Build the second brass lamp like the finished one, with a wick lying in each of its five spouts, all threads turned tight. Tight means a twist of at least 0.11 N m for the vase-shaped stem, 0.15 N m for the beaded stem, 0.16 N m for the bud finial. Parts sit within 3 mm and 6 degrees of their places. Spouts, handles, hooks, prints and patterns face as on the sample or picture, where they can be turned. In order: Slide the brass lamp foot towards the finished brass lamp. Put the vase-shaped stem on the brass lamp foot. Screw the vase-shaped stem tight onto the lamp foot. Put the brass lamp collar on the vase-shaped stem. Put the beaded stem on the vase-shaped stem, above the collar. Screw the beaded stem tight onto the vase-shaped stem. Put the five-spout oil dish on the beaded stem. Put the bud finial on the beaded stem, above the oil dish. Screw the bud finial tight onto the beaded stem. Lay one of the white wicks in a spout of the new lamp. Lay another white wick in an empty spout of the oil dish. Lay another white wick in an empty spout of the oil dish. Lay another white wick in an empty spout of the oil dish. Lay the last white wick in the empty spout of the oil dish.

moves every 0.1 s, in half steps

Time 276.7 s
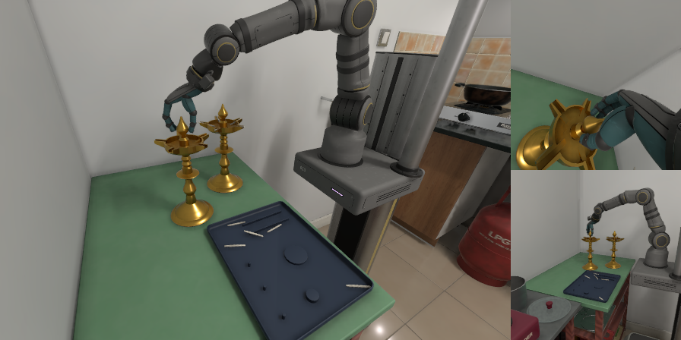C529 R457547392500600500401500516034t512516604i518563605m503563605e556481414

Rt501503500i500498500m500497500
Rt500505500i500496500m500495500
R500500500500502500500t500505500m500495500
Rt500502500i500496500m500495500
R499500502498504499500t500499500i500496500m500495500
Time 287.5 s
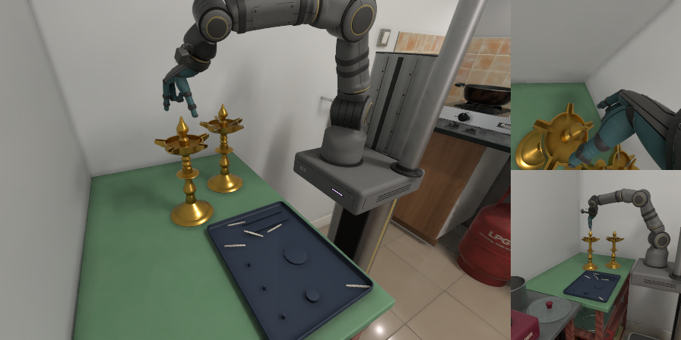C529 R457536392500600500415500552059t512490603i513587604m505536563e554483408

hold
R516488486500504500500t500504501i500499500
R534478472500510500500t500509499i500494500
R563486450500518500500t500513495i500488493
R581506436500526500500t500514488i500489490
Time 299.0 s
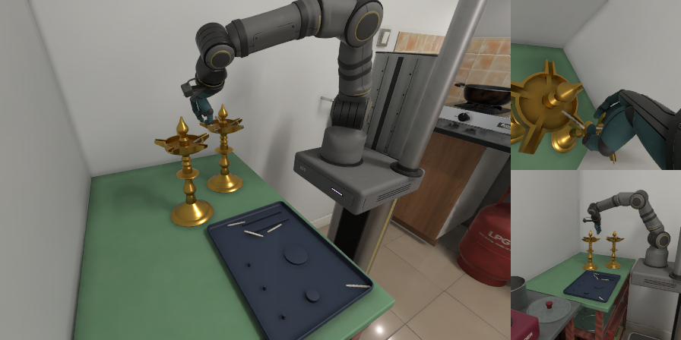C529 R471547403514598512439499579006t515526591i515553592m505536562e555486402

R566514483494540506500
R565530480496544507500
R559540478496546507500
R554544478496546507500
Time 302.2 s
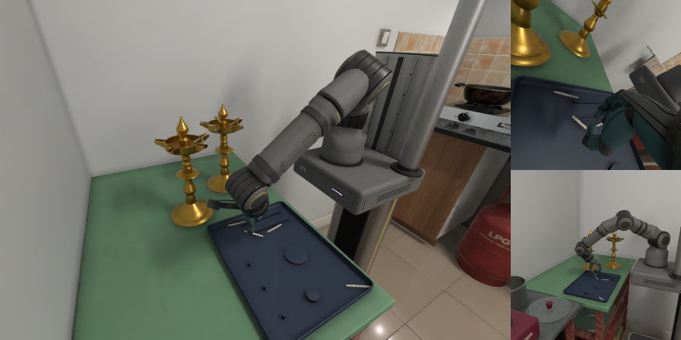C529 R505605368500600500530500596006t515526591i515553592m505536562e555513375

R499398502
R499390502
R499396502
R499428502
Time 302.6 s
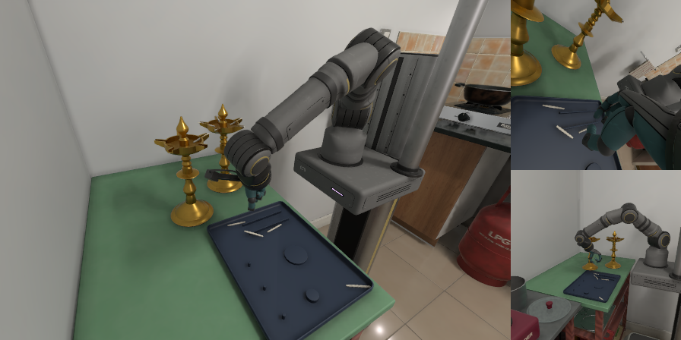C529 R505585368500600499530500596006t515526591i515553592m505536562e558504379

hold
R499490502
hold
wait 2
R500502500498498499500
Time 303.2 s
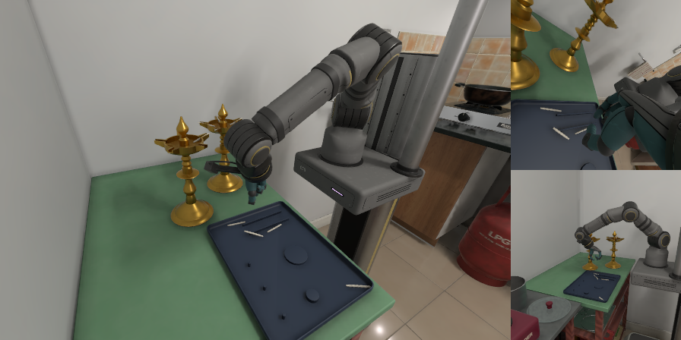C529 R505583368500600500530500596006t515526591i515553592m505536562e559502381

R503506499494496494500
R504512498491492487500e498504499
R508516495486486481500e497502501
R510520492482480477500e494502501
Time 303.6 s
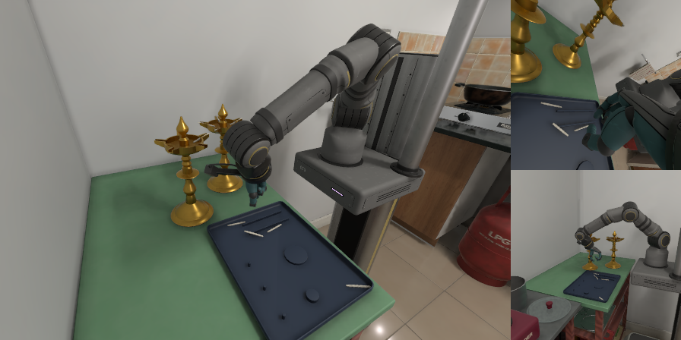C529 R506584367506600496526503597006t515526591i515553592m505536562e558502381

R515522491475476472500e491496506
R518526487470472469500e487494509
R521526485463468465500e486494510
R521526482459462464500e482494513
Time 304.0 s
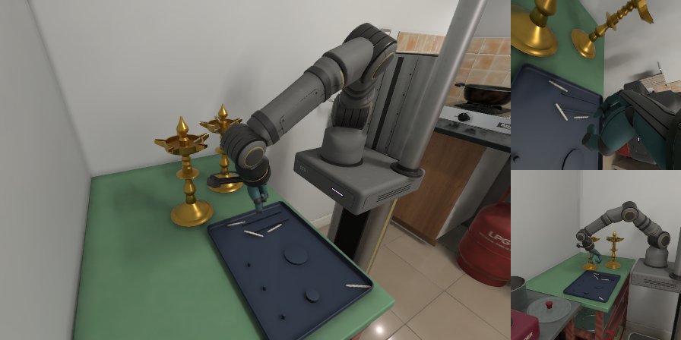C529 R510589364525595482512515598006t515526591i515553592m505536562e557501382

R525526480453458463500e482494513
R524524477447454464500e481492514
R526522474441450467500e480492516
R524518473436448471500e479492518
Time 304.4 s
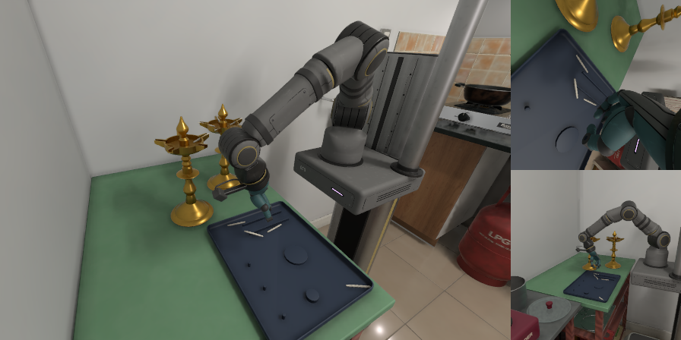C529 R515592360551579466493543590006t515526591i515553592m505536562e554500384

R523516475431446475500e480492520
R521510475427444480500e479492522
R518508476425442488500e479490522
R515504476422440495500e478490524
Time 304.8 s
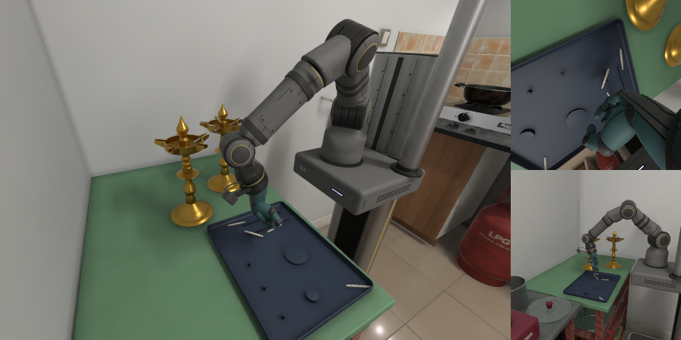C529 R520594355573555459476577560006t515526591i515553592m505536562e550499387

R510502478421440504500e479490525
R506502483421442512500e479490525
R501502487422444522500e481490526
R496502491424446530500e480488528
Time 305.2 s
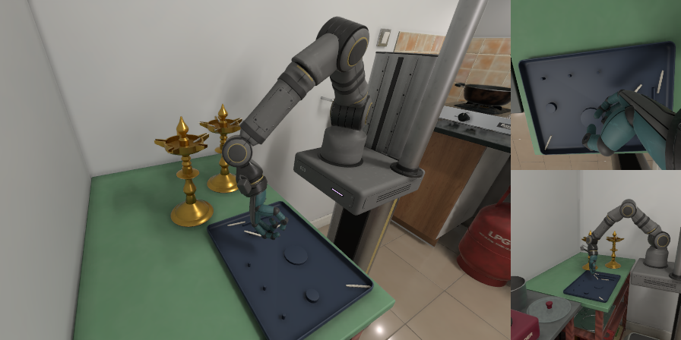C529 R522594351584541464459591509006t515526591i515553592m505536562e546497391

R490502494429446537500e482490529
R487504499436448545500e482490529
R482508503442450551500e484490528
R479510508447454557500e484490528
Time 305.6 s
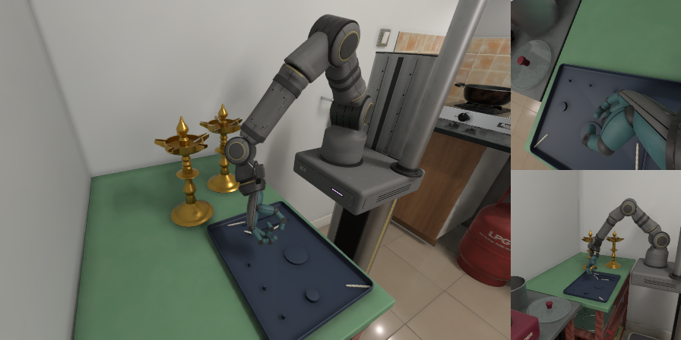C529 R520595351583549472444573460006t515526591i515553592m505536562e543496396

R476512511455456559500
R475514517463460562500
R474516519470462562500
R473516523476464563500
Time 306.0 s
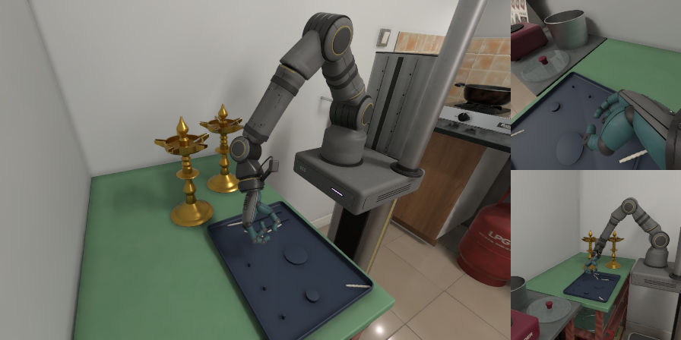C529 R515598353568569477438538432006t515526591i515553592m505536562e541494401

R473518528485464561500
R473518530490466560500
R475518532495468556500
R477518533500470552500e492494523
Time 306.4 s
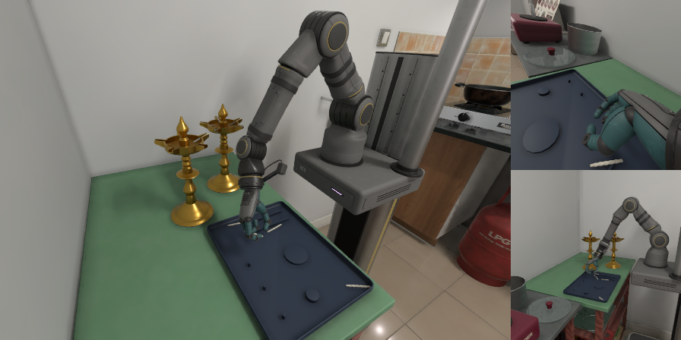C529 R510602358544588482444511418006t515526591i515553592m505536562e540493405

R478516534505472548500e494494525
R480516535507474545500e495494523
R484514533507474540500e498494518
R487512532509476534500e498496515
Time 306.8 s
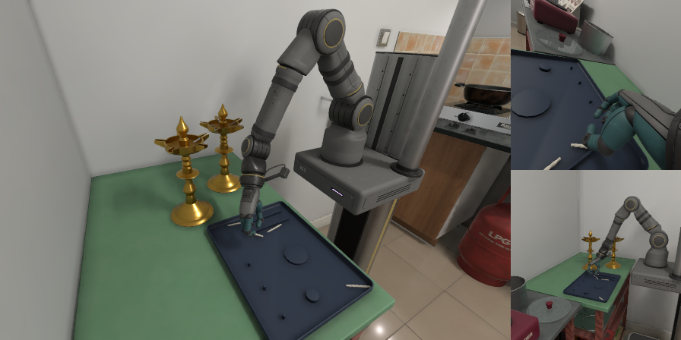C529 R506605364521597490456500410006t515526591i515553592m505536562e539492408

R489510529509480530500e499496513
R490510527510482525500e498496511
R493508522509486520500e499496509
R495506518506488516500e499498509
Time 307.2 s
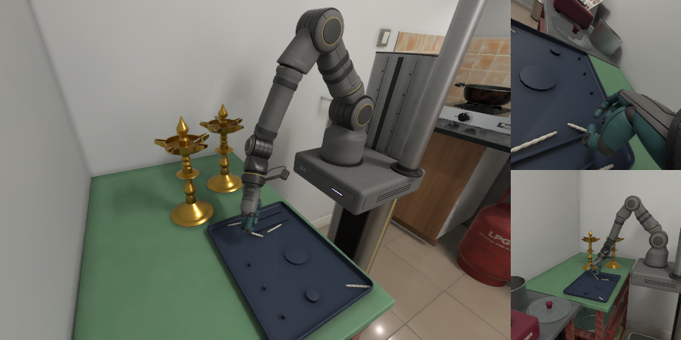C529 R504607369506600497467499406006t515526591i515553592m505536562e539491411

R496504514507492512500e500498507
R496502510505494508500
hold
hold
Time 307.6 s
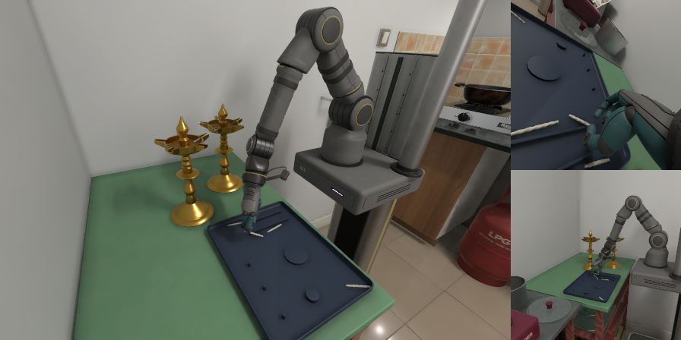C529 R503608370500600500471500404006t515526591i515553592m505536562e539491411

R499500502
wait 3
Rt500497504i499504505
Rt499487512i497516512
Rt500476514i498529512
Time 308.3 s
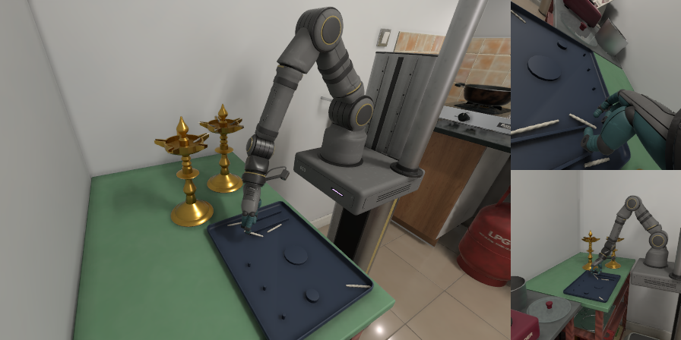C529 R503608371500600500471500404019t515518599i513564602m505536562e539491411

Rt499470509i499529506
Rt499477502i500517501
Rt498487498i500508498
Rt499494498
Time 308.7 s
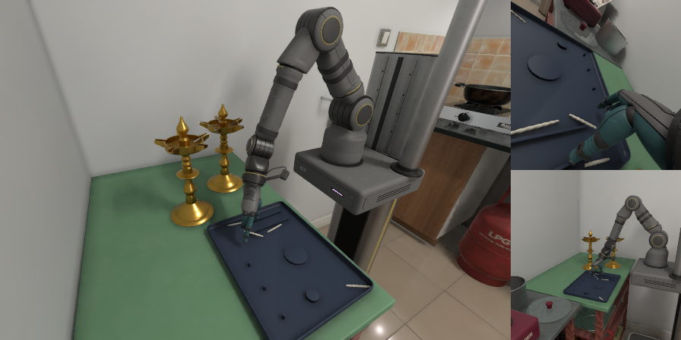C529 R503608371500600500471500404057t513492604i513587604m505536562e539491411

hold
hold
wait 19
R503496492499494502500t500504501i500497501
R506492483499486502500t500512502i500488502
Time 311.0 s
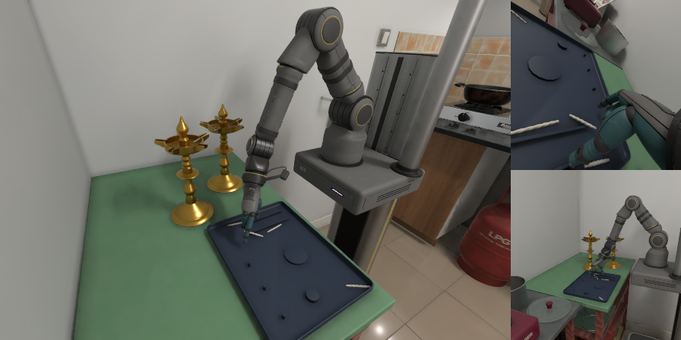C529 R503608370500600500472500404058t513491603i513587604m505536562e539491411

R510490473500476500500t500517501i500483501
R512488467500470500500i500486501
R513488465500466500500t500511500i500488500
R513488465500468500500t500511500i500487500
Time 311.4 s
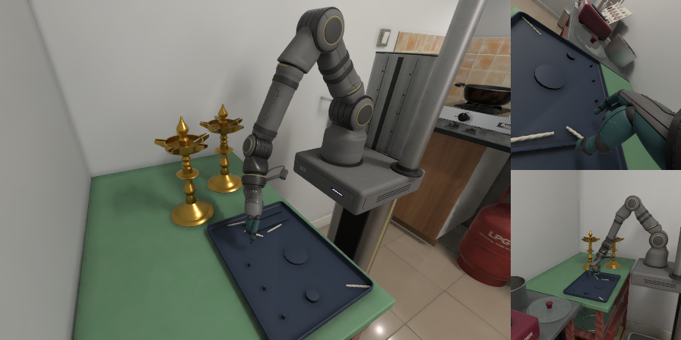C529 R505606364500600500490500401032t513508605i513569605m505536562e539491410

R512488470500472500500t500515500i500488500
R509490475500478500500i500488500
R505494484t500510500i501488500
Rt500510500
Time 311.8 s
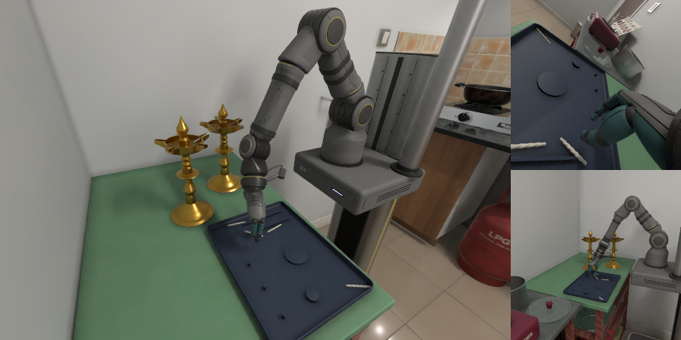C529 R507604361499600500501500400012t513521605i513556606m505536562e540491408

Rt500509500i501494500
Rt500503499i500494499
Rt501515494i503481493m500500498
Rt500502499i500497499m500501500
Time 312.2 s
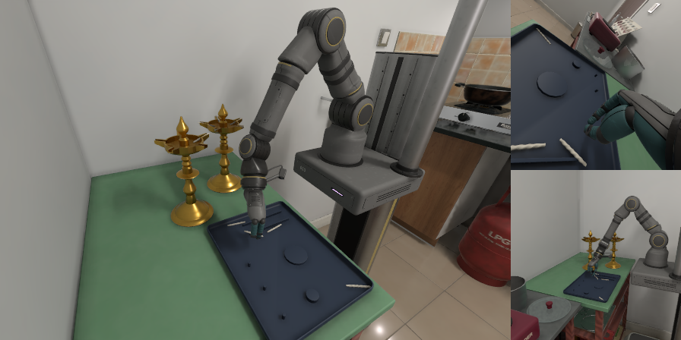C529 R507604360500600500502500400000t513533603i515541603m505536561e540491408

Rt501512496i501491496m500500499
Rt500504499i499499499m500500497
Rt500496502i499506502m500500501
Rt500498501i500502501m500500501
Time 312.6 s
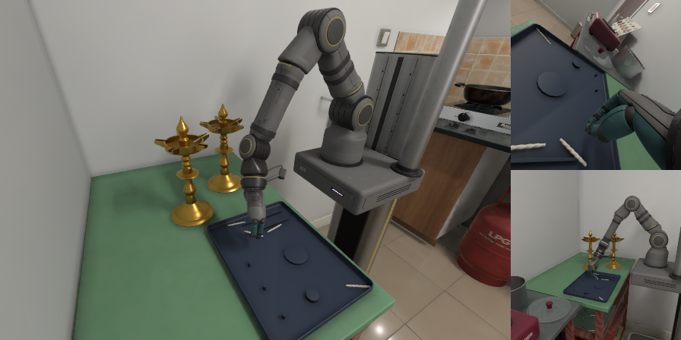C529 R507604360500600500502500400000t513533603i514544604m505537560e540491408

Rm500500499
Rt500499501i500503501m500500501
Ri499504501
R501496498i499503501
R514484490500500496500
R531472477500500493500
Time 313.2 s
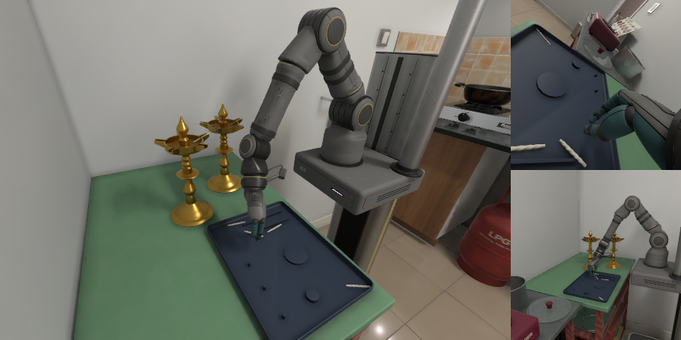C529 R507604360500600500501500400000t513530605i513549605m505537562e540491408

R557466458500500486500
R579470443500502481500
R593478432501502477500
R600486429499502476500
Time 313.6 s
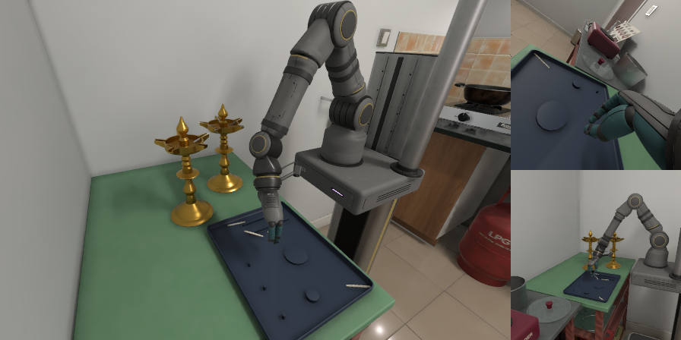C529 R519599351510600500501500400000t513530605i513549606m505537562e546488407

R600492429500502474500
R600496429498502473500
R600502429498502473500
R600506429498502473500
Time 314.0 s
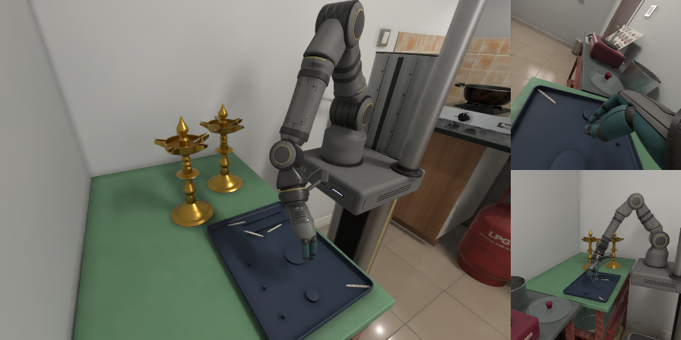C529 R537598339525597500500500400000t513530605i513549606m505537562e548489402

R597514429499502476500
R592520433501502477500
R575528446500502481500
R555532462500502486500e493532462
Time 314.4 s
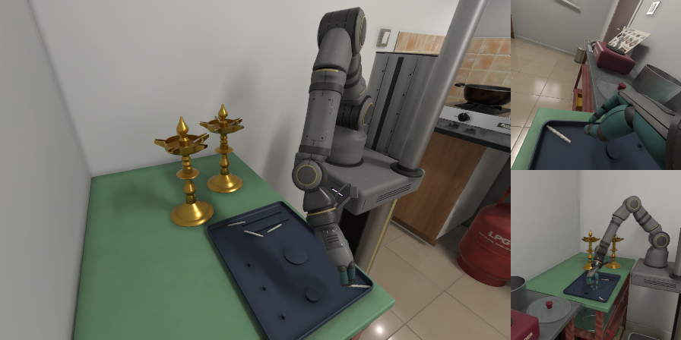C529 R552600329536593500499500400000t513530605i513549606m505537562e548494395

R530524479
hold
hold
hold
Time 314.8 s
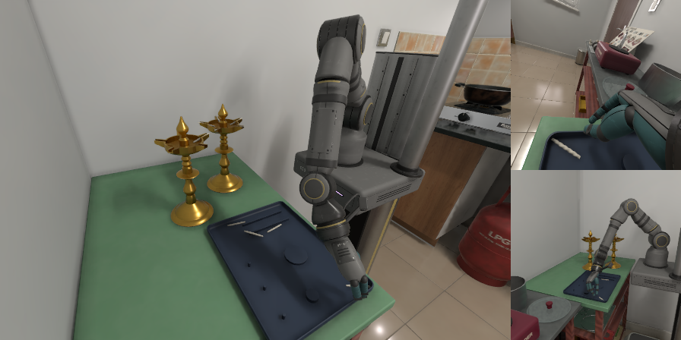C529 R558604325541591499498500400000t513530605i513549606m505537562e547496392

hold
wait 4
R503502514
R507506526
R512510536
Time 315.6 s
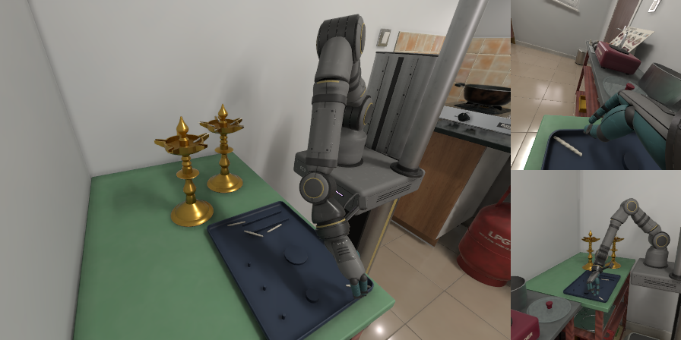C529 R558605326541591499498500400000t513530605i513549606m505537562e547496393

R513512539
R513518535
R512522529
R507524519500502500500
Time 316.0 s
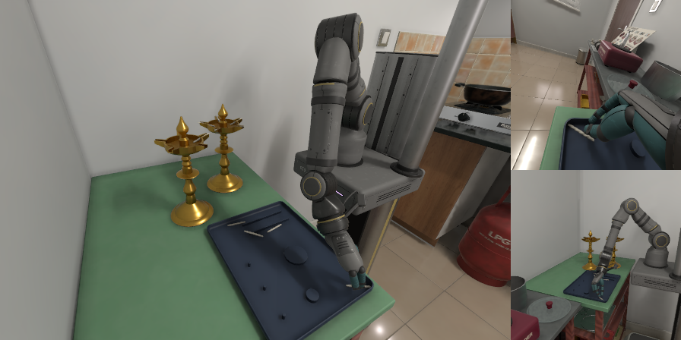C529 R561607332541591499498500400000t513530605i513549606m505537562e546496394

R502522511
R498520503
R499518502
hold
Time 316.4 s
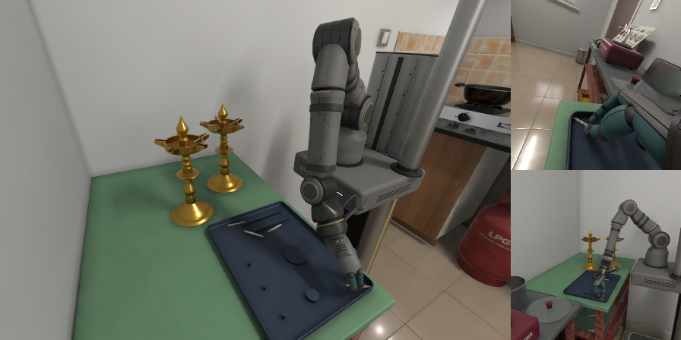C529 R561611333541591499497500400000t513530605i513549606m505537562e545498392

hold
R499502502
R500502500
hold
Rt499503500i500497500
Rt500505500i501495500
Rt500506500i501494500
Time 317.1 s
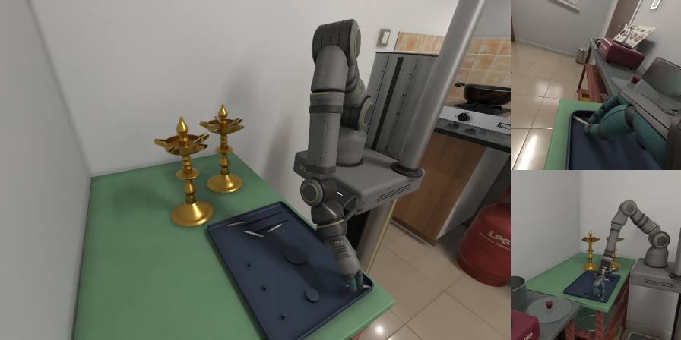C529 R561612333541591499497500400000t513532605i513547606m505537562e545498392

Rt499503499i500497499
R499502502t499504499i500496499m500500499
R497502505t499505499i501496499m500500498
R494502510m500500497
